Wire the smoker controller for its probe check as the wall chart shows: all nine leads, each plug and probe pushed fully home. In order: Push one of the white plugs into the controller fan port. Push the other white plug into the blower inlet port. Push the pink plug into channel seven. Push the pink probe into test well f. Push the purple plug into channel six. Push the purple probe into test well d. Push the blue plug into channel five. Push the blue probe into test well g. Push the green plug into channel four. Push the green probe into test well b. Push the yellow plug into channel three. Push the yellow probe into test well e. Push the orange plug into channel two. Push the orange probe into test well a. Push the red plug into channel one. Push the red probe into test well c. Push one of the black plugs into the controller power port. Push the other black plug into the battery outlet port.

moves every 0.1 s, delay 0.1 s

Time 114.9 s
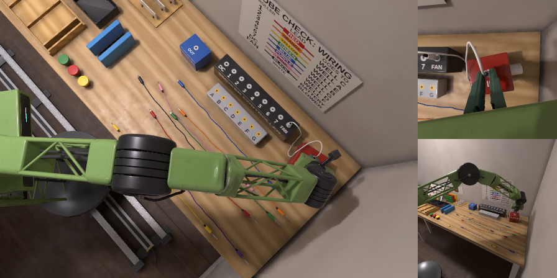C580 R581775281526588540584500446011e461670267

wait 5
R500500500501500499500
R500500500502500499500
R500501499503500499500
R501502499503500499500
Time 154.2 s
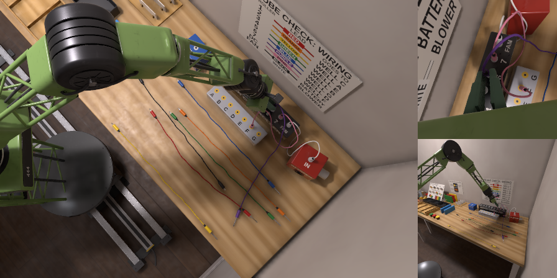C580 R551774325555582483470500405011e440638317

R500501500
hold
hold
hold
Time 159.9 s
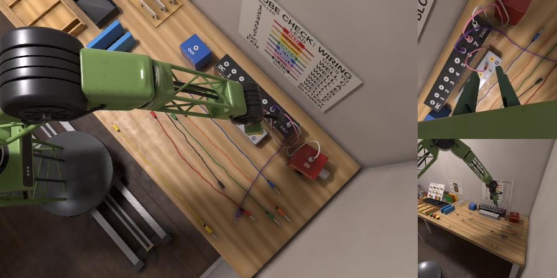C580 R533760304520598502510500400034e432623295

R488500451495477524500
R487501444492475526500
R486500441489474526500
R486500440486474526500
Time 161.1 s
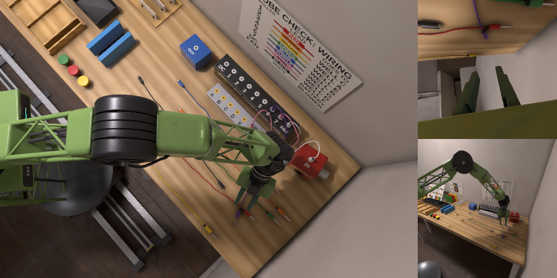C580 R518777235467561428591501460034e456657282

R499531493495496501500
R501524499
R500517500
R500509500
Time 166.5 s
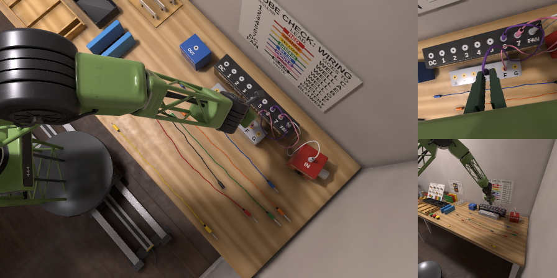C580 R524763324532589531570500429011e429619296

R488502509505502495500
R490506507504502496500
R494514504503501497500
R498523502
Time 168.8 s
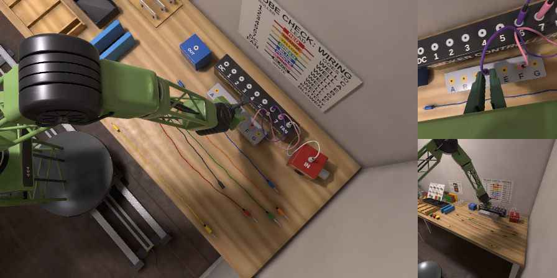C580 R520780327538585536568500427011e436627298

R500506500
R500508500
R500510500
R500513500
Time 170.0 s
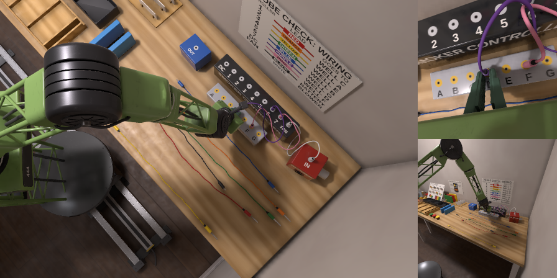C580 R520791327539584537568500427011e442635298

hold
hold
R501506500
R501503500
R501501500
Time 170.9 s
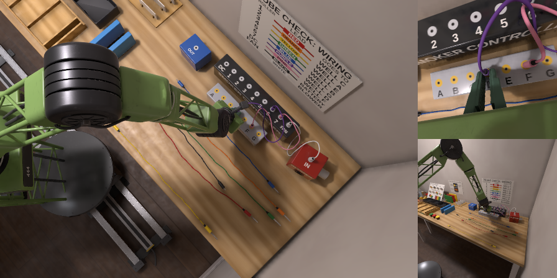C580 R520791327538585536568500427011e441635298

hold
R500499500
hold
R500500500
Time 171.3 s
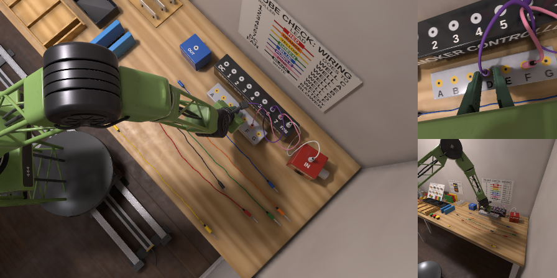C580 R520790327539585536568500427024e441634298

R499496499
R497491497
R492481493
R489471490
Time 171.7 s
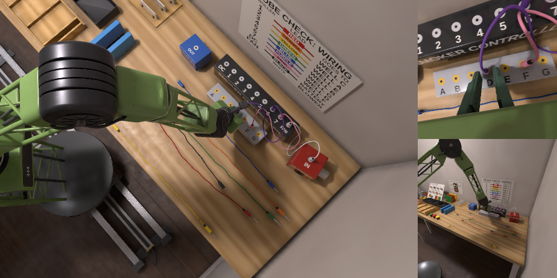C580 R518786325539585536568500427024e439631297

R487462488
R486460488500501501500
R487463491499502502500
R490468495498503502510
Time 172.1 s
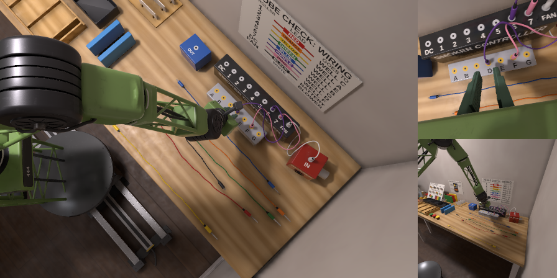C580 R512769320539585535567500426024e427617293

R491479500497504503500
R491490503496506505500
R493497505496507506500
R494500505496507505500
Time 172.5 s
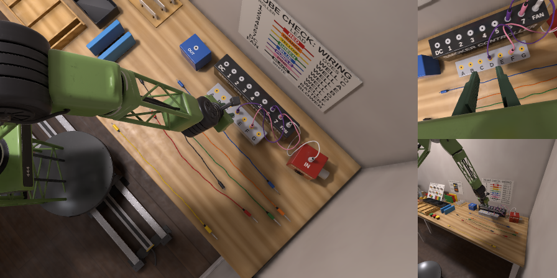C580 R509763321536589528561500421034e421612297

R494500504496506505500
R493500505496506505500
R494500505497506505500
R494500505497507505500
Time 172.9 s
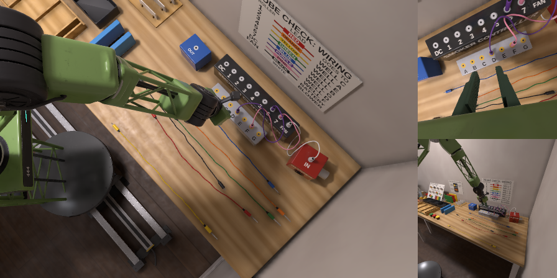C580 R506763323531593520553500415034e420611301

R494501504497507506500
R493501506497507506500
R491501506496508507500
R490500507496510508500
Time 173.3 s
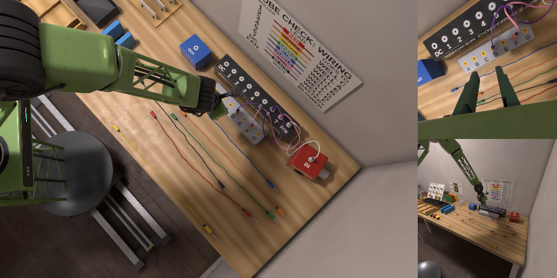C580 R503764325525596512544500410034e419610305

R488500509495512510500
R486500510495515513500
R482500514495519517500
R477501517496522521500
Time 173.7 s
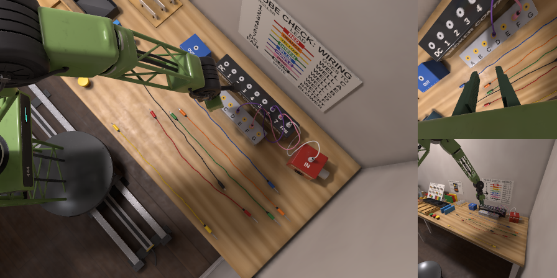C580 R497763330507600502523500403034e419612312

R474501520497525524500
R472501522499527526500
R471500524503528527500
R471500524506529527500
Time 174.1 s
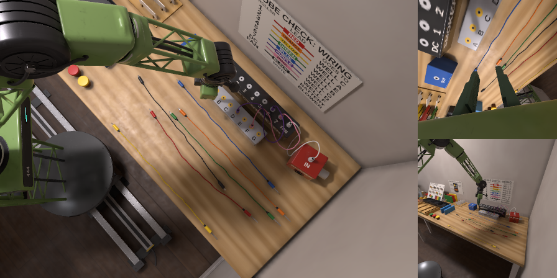C580 R485763339472596505483500401034e425619316

R471501524509529527500
R471505526511528526500
R473513525514528524500
R474522524516527522500
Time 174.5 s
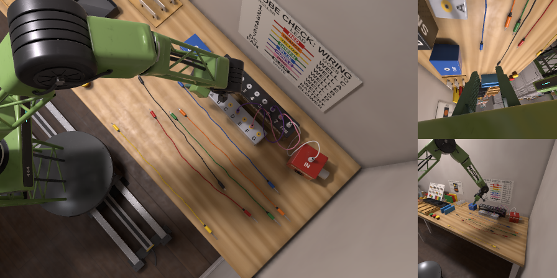C580 R472766350447577535445499417034e434628312

R480530520515523517500
R486536515512518512500
R491535509508511507500
R496533504505506503500
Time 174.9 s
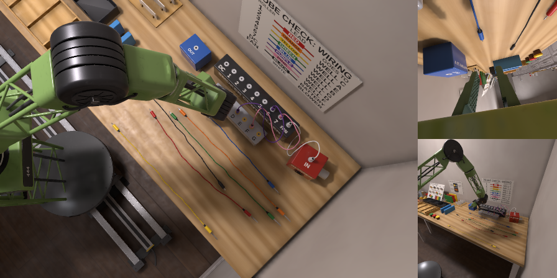C580 R466780357446559560425499434034e445641309

R499526501
R500519500
R500511500
R500506500
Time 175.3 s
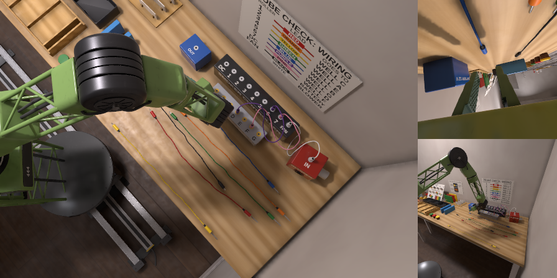C580 R465788357447557563424500435034e449648309

hold
hold
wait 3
R499502501500500500488
R497506503
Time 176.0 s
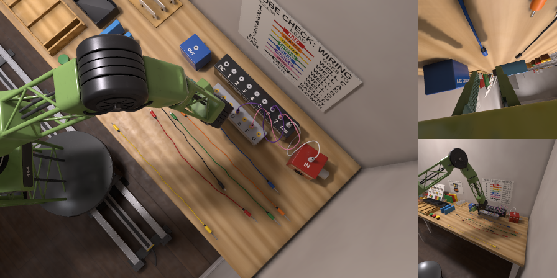C580 R465789357447558563424500435034e449649309

R494513506
R492518508
R494520507499500501500
R496519504
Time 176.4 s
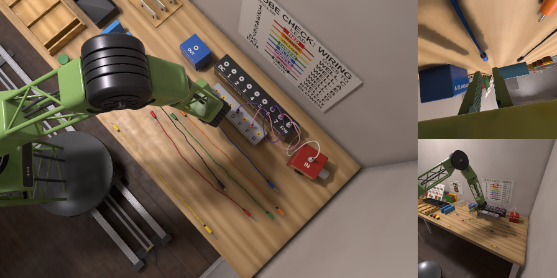C580 R463795360447557563424500435022e451654312

R498515502500500500500
R499511500
R500507500
R500504500500500500478
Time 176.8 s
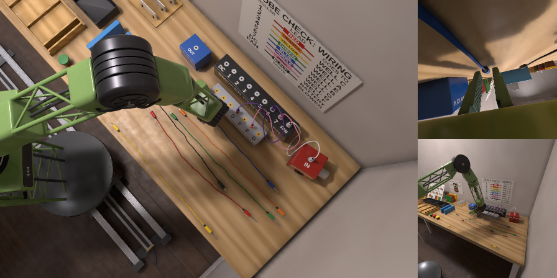C580 R462801360447557562424499435022e454658313

hold
R499502501
hold
hold
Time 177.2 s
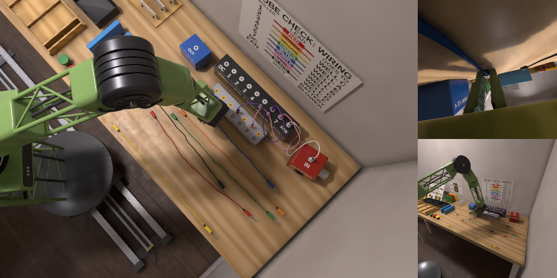C580 R462801360447557562424500435011e454658313

hold
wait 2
R500498500
R500493500
R501482500
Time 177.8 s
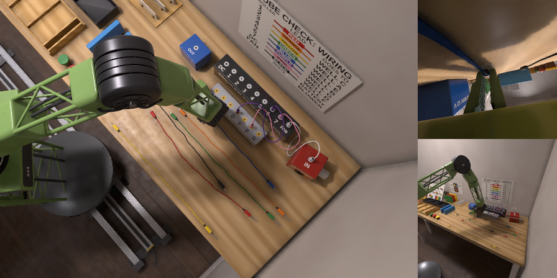C580 R462800360447557562424499435011e453657313

R503471499499499499500
R511463496495498496500
R521459493491496492500
R534458488486493486500
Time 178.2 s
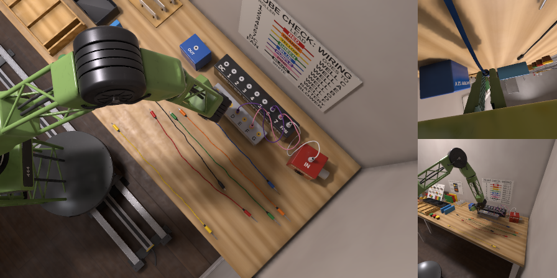C580 R467785359449565556426499433011e445643312

R547459484482490482500
R555459482479489478500
R559459481479488475500
R559460480479488474500
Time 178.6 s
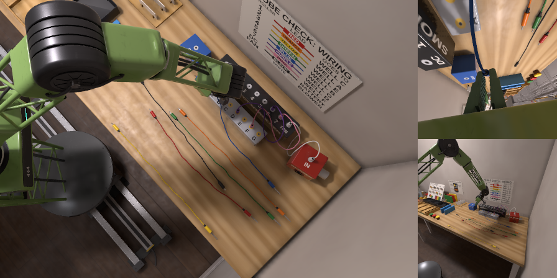C580 R489767351466590527437500422011e433627315

R560464479480489473500
R561475480481488472500
R559484481483488471500
R554493483486489473500
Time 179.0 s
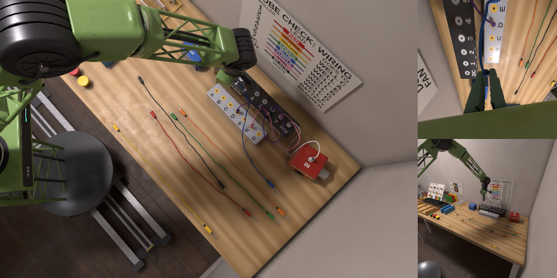C580 R514756342502600498451500413011e426621318

R548498485488491476500
R542501487490492478500
R535502489492493481500
R530501490493493483500
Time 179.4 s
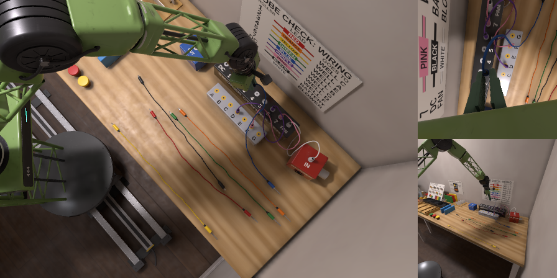C580 R533755336534593486462500407011e426622320

R528504492494494485500
R524509493496495488500
R519514494497496490500
R512523496498497493500
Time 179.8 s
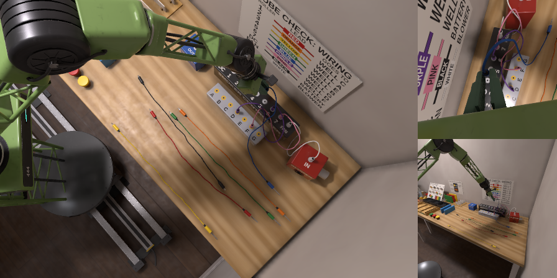C580 R543758332551584483469500405011e430625320

R505530499
R501531500
R500528500
R500522500
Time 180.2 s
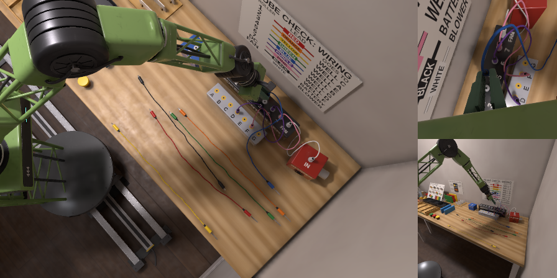C580 R545770332554582483470500404011e435633322

R499515500
R499509500
R500504500
hold
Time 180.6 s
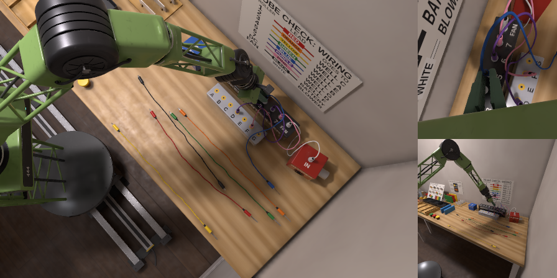C580 R544775332554582483470500404011e437635322

R500500500
hold
hold
hold
hold
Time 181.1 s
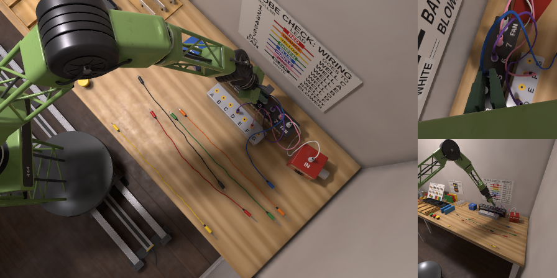C580 R544775332554582483470500404011e437635322

hold
R500500499500500499500
hold
R501500499499500499500
R501502500499500499500
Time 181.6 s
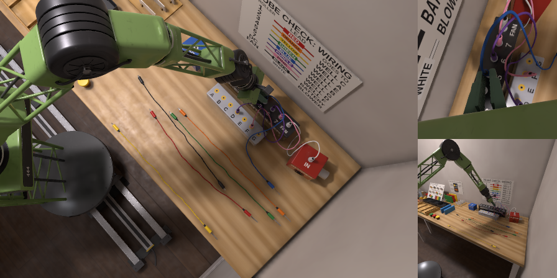C580 R545775332555582483470500404011e437636322

R500505500500500499500
R500508500500500499500
R500510500500500499500
R500512500
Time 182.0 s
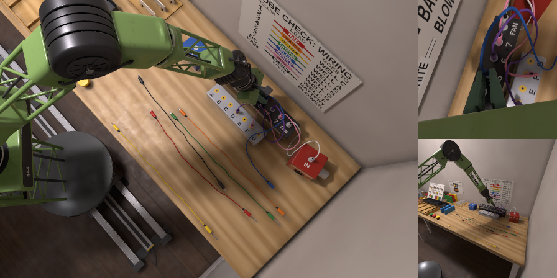C580 R545777332556581482470500404011e438637323

R500514500
R500513500
R500512500
R500509499
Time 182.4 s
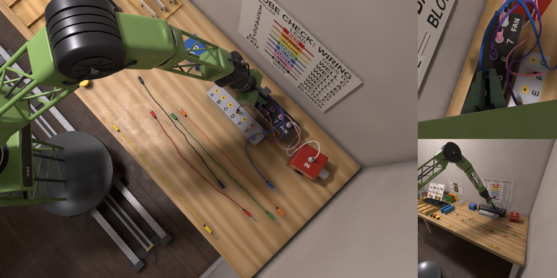C580 R545780332557580482470500404011e440639323

R500508499500500501500
hold
R500506500
R500503500
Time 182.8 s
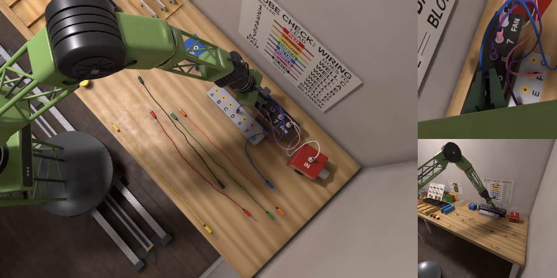C580 R545780332557580482470500404011e440639323

R500501500
R500499499
R500498499
hold
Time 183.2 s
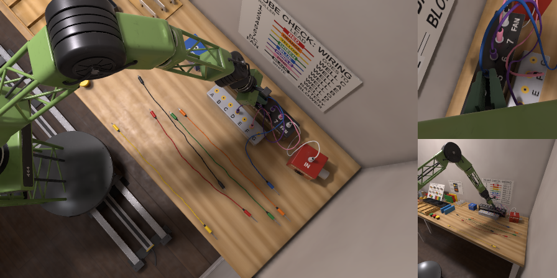C580 R545780332556581483470500404011e439639323

hold
R500498500500500500513
hold
hold
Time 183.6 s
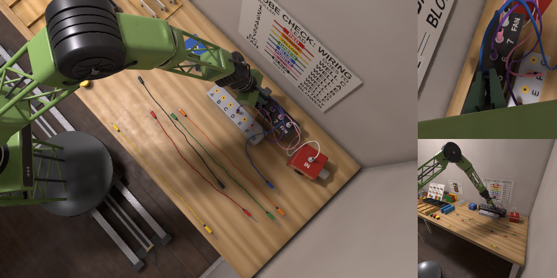C580 R545779332556581483471500404019e439638323

hold
R498499501
R496495501
R492487502
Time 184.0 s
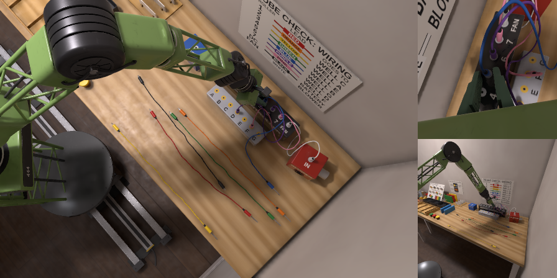C580 R544778332556581483471500404024e439637323

R487477504
R482469506
R480465506
R482470504500499501500
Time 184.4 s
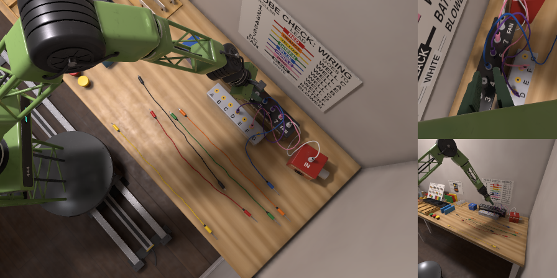C580 R537766335557581483471500404024e430627323

R487476501500497502500
R492485497500495503510
R497493494501493504500
R500498492501492506500
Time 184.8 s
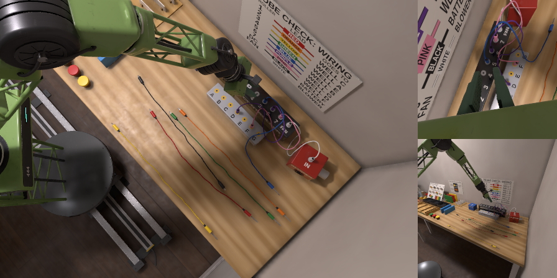C580 R533759334554583487478500403032e425620320

R502500492501492506500
R501500493501492505500
R501500492501492505500
R501500492501492505500
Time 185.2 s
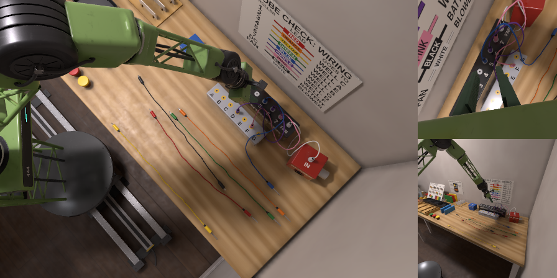C580 R533759330549587494489499401034e426619315

R501501492500492505500
R501500492500492505500
R502500492500492505500
R501501491500491506500
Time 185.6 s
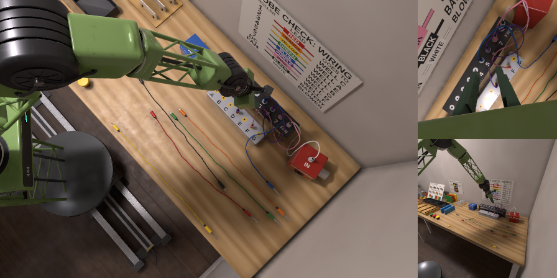C580 R534759327542591500501499400034e427620310

R501501490499489507500
R502500487499487508500
R502500485499484509500
R503500481497480511500
